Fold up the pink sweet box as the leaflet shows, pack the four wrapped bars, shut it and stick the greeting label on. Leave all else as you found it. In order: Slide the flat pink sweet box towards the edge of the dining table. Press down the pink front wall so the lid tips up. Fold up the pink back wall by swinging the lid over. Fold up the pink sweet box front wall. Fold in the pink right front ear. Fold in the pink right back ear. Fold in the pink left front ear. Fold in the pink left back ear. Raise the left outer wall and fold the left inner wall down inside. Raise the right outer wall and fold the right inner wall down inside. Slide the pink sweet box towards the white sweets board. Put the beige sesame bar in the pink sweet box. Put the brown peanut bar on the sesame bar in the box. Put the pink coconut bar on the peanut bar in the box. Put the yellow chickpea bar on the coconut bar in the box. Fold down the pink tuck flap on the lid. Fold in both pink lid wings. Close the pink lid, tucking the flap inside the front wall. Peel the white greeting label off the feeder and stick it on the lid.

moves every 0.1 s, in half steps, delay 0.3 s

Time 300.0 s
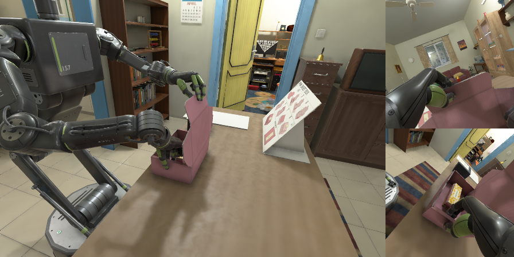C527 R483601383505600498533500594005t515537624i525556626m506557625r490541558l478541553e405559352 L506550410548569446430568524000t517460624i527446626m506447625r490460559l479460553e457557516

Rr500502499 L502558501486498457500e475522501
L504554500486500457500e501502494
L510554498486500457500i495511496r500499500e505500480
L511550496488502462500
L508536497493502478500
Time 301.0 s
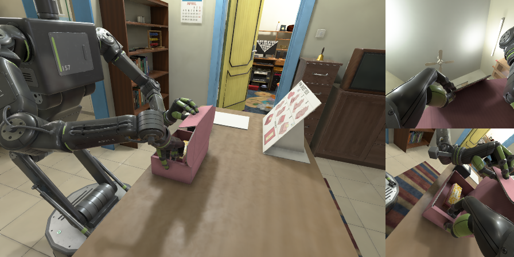C527 R483601383505600498533500594005t515537624i525556626m506557625r490543555l478542550e405559352 L503565411577501436498600500000t516459624i525446627m507444625r490457556l478458551e446572511

Rt500503499i500498499m500499499 L496494503512500529500t500498499i500502499m500502499
Rt500498500i500501500m500502500 L493486505514500534500t500502500i500499500m500498500
Rt500496500i500503500m500503500 L491482504512500533500t500503500i500494501m500496500
Rt500493500i500508500m500506500r500499501l500500501 L486474506512500533500t500506500i500493500m500494500r500500501l500500501
Rt500491500i501512499m500509500r500498504l500498504 L478468507512500533500t499518500i500482497m500482499r500501502l500501503
Ri499508499m500506500l501497504 L473464509512500533500t499515500i498482497m499482498r500502506l501503504
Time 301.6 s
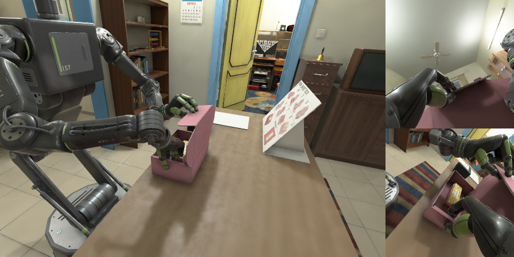C527 R483601383505600498533500594007t515536624i525558626m506558625r490543555l478542550e405559352 L502563412576517437483598506002t516461624i526445627m507443626r490457556l478458551e444572516

R504500500501502503500i499503499r500498506l501499503 L478466516511502535500t499511500i497487497m499491499r500501504l500501504e525468526
R503484495501514503500t500499500i499499500r500499504l500500502 L496476547507510544500i498498500m499501500l500501502e530442565
R502468492503526504500l500500502 L517484582501518555500i500503501m500504501r500500502l500500502e524414608
R503460490503530504500r500500502 L524486602497522559500i501504501e510390631
R500462491502530505500r500500502l500500502 L523488601497522559500r500500502l501500502e497378626
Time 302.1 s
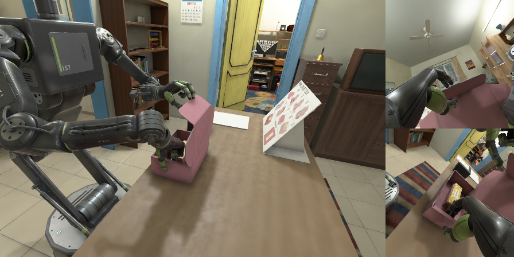C527 R483601382504600498534500594026t515526624i524568625m506567625r490541560l478539554e405559352 L495555414566546440454587516038t515477624i524424624m507423624r490459561l478461555e446569522

R500466491503526504500 L521488587498518553500i500501500r500500502e488380604
R501472489503524504500r500500502l500500502 L519490573497516546500r500500502l500500502e481390582
R502476492501520503500 L520494562498514539500r500500502l500500502e477406562
R503486495501512503500 L514496539498508526500e480444539
Rl501500501 L506498514r500501501e488474519
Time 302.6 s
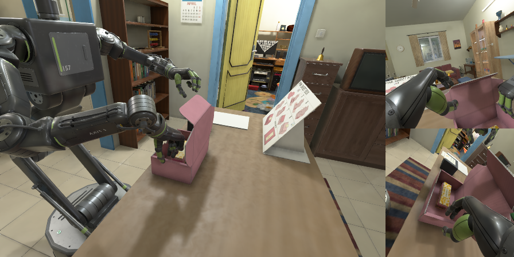C527 R482591381501600499556500583026t515526624i524567625m506567625r490540564l478540557e401558347 L498551438526568432421556526036t515479624i524427625m506427625r490459564l479461557e448541550

L503504499
L504504497500500500500
hold
hold
hold
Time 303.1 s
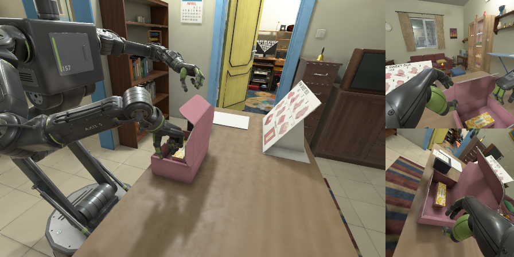C527 R482587380499600500564500577026t515526624i524567625m506567625r490540566l479539559e401558346 L500550447508570429414541531036t515479624i524427625m506427625r490460566l478461559e446529557

hold
L502500496
R502502496 L500500496
hold
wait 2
R504504497 Le489506508
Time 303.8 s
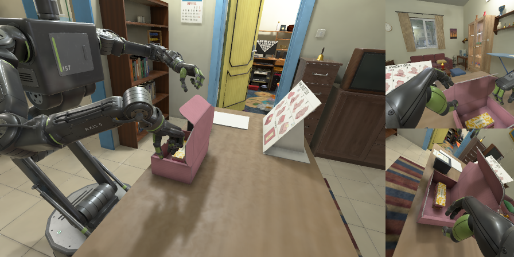C527 R482587380499600500564500577026t515526624i524567625m506567625r490540566l479539559e401558346 L499550447508570429414541531036t515479624i524427625m506427625r490460566l478461559e446529557

Le487524504
Le485534503
L504504500e484540501
Le485538499
Le481546497
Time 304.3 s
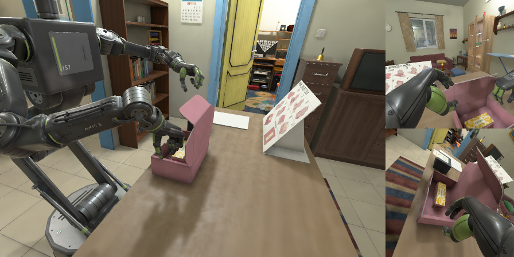C527 R482587379499600500564500577026t515526624i524567625m506567625r490540566l479539559e401557346 L499550447508570429414541531036t515479624i524427625m506427625r490460566l478461559e445531557

Le481548493
Le480550490
Le480554486
L503504499e479560480
Le476562472
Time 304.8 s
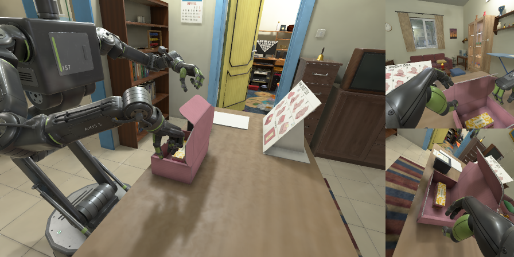C527 R482587379499600500564500577026t515526624i524567625m506567625r490540566l479539559e401557346 L499550447508570429414541531036t515479624i524427625m506427625r490460566l478461559e443544554

Le475564465
L504504500e474564458
Le474566449
Le478554451
hold
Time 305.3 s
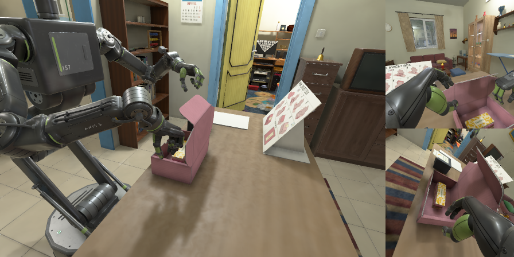C527 R482587379499600500564500577026t515526624i524567625m506567625r490540566l479539559e401557346 L499550447508570429414541531036t515479624i524427625m506427625r490460566l478461559e439560545

hold
hold
R500484469520528510500 L541526507495496520500t500498500i500501500m500501500
R498466438541556521500 L580548516490494538500t501493499i500504499m500504499r500500499l501500499
R497460422550568525500 L597558518487492543500t500498500i500501500m500502500r500499500l501500500
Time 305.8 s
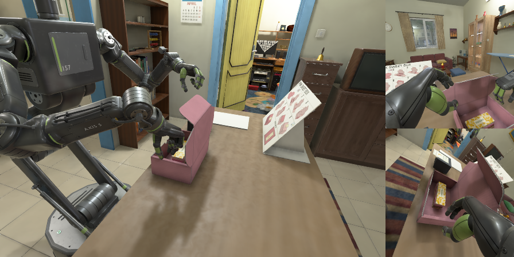C527 R482587379499600500564500577026t515526624i524567625m506567625r490540566l479539559e401557346 L500550447508570429414541531036t515479624i524427625m506427625r490460566l478461559e436570535

R495460426550568525500 L597556518487492543500t501493499i499504500m500504499r500500498l500500499
R492460427550568525500 L596558519487492543500t500499500i500500501m500501500r500500501l500500501
R494462428549568523500 L588554520489492539500t500493499i500504499m500504499r500500498l500500499
R516468437548570511500 L556536513495494524500t499504501i500499500m500499501r500500501l500500501
R540476448548574498500 L522516505i500499500
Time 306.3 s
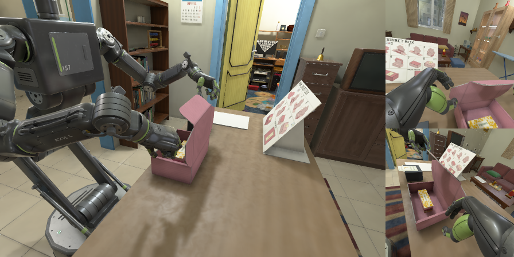C527 R481578367491593535592494539026t515526624i524567625m506567625r490540566l479539559e394557341 L517560451492564423404517524029t515474624i524430625m506430625r490460565l479461559e442568530

R549482456549576491500 L506506501
R550484463545570491500 L503504499500500500500
R540496491528546494500 L499508488
R528508521 L497514476
R519516537 L494516468
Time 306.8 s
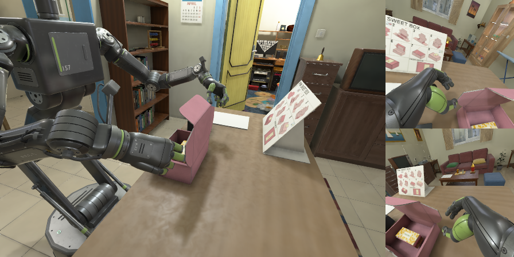C527 R487568352522567571596498473026t515526624i524567625m506567625r490540566l479539559e385562340 L528567453484557420402500520030t515476624i523430625m506431625r490460566l478461559e448565525

R517518538 L494516468
R517516538 L490516466
R517514538 L489514463
R516514535 L490514461
R517514533 L491514464
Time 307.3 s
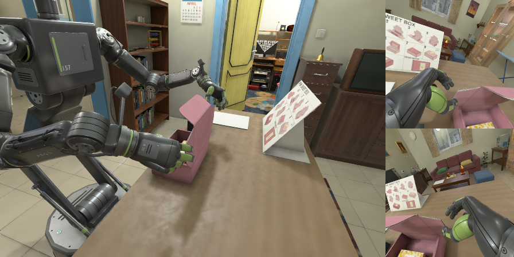C527 R495569358538557572589499454026t515526624i524567625m506567625r490540566l479539559e385567344 L526570446484557420402500520030t515476624i523430625m506430625r490460566l478461560e448567522

R512510520 L496510478
hold
hold
hold
hold
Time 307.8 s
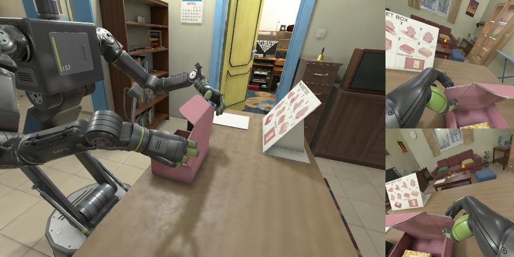C527 R498572366538557572589499454026t515526624i524567625m506567625r490540566l479539559e388569348 L523572439484557420402500520030t515476624i523430625m506430625r490460566l478461560e447569518

hold
L504504502
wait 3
Rt500504500i500496500m500496500 Lt500495500i500504500m500505500
hold
Rt500504500i500496500m500496500 Lt500495500i500505500m500506500
Rt500504500i500496500m500496500 Lt500496500i500505500m500506500
Ri500496500m500496500 Lt500496500i500505500m500506500
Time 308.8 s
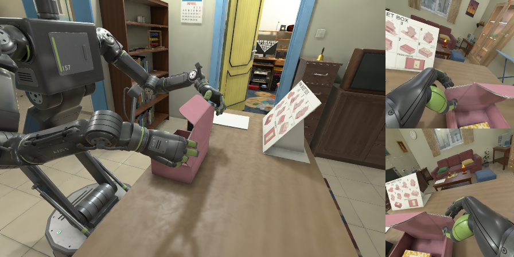C527 R498571366538557572589499454024t515527624i524567625m506566625r490540566l479539559e388569348 L523572439484557420402500520029t515475624i523431625m506431626r490460566l478461560e447569518

Rt500503500i500496500m500496500 Lt500496500i500505500m500506500
Rt500504500i500496500m500496500 Lt500496500i500505500m500506500
Ri500495500m500496500 Lt500496500i500505500m500506500
Rt500504500i500495500m500496500 Lt500496500i500505500m500506499
Rt500504500i500495500m500496500 Lt500496500i500505500m500500499
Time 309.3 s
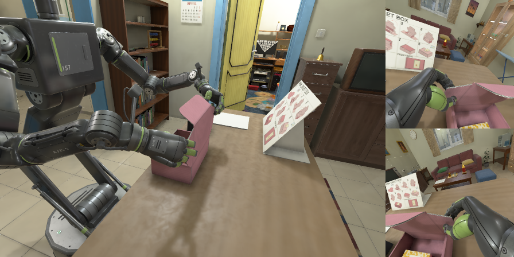C527 R498571366538557572589499454013t515533624i524560625m506560625r490540566l479539559e388569348 L523572439484557420402500520014t515469624i523438625m506440626r490460566l478461560e447569518

Rt500504500i499495500m500495500 Lt500495500i500505500
Rt500504500m501500500 Lt500497499i500501499m500503499
Rt500504499i499498499m500498499 Lt501491497i499504498m499508498r500500498l501500498
Rt501512496i499496498m500495497r500500498l500500498 Lt502484493i498507496m499511495r500500497
Rt502518492i498492496m499491495r500500497 Lt502482492i498507497m499510495l501500497
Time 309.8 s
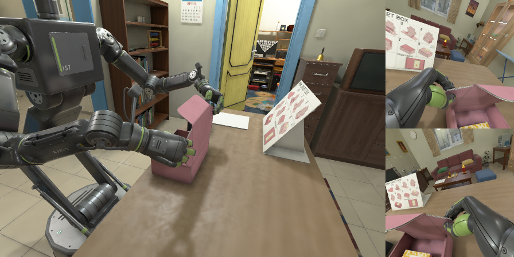C527 R498571366538557572589499454001t515538624i524553626m506554626r490540566l479539559e388569348 L523572439484557420402500520002t515462625i524447626m507445625r490460566l478461560e447569518

Rt502518492i498491496m499491495l501500497 Lt502482493i498507497m499511495r500500497
Rt502518492i497490496m499489495r500500497 Lr500500497l500500498
Rt502518493r500500497l501500498 Lr500500497l500500498
Rl500500498 Lr500500497l500500498
Rm499490495r499500497l500500498
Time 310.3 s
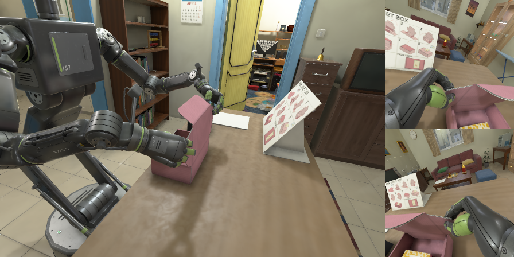C527 R498571366538557572589499454000t515540624i524552625m506554625r491540563l479540557e388569348 L523572439484557420402500520000t515461624i523448624m507447625r490460562l479461556e447569518

Lr500499497l500499498
Ri499491496r500501497l500501498
hold
Li499506498m498511494r499499499l500499498
Rr499501499l500501499
hold
R496504503499510502500 L497504501502488501500r500499499
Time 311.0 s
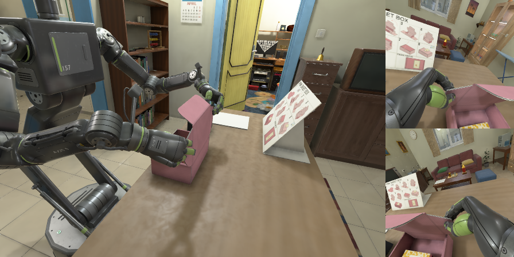C527 R498571366538557572589499454000t515540624i524552625m507553625r490541558l479541552e388569348 L523572439484557420402500520000t515461624i523448624m507447626r490459557l479460552e447569518

R486504511499530502500r500501499l500501499 L486506502501470503500
R478506518500542500500 L472506502501458503500e444548505
R476506521503546499500 L468506502500454500500
R482504522502546501500 L471506496500454500500
R487504525502542501500 L474504489499458502500i499505498m501513493r500499500l500499500
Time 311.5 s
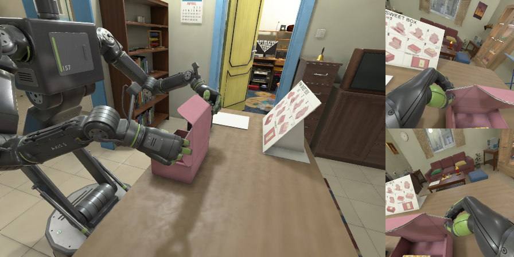C527 R496572367547558566581499442000t515540624i524551625m507553625r490542556l478542551e385571349 L522572439495558418400500506000t514461624i523449624m505447626r490458556l478459551e444571519

R490504529500538500500 L474504485499462502500
R491504531500538500500 L471504481499464502500e450532448
R494506539502542501500e506526572 L469506473499458502500e459524448
R499506551502548501500e518516567 L465506462499452502500e468516439
R505506556500548500500e527508556 L467504454500452500500e480508438
